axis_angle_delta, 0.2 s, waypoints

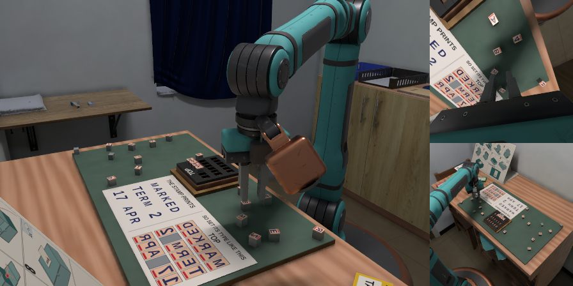R 565 49 76, 0 -1 -100, -74 67 0, 21. Camera 1077 360 404, -74 -57 -36, -61 79 0

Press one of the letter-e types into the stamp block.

position: 2.0 5.5 -0.5; rotation: 0.12 0.00 -0.99 5.5
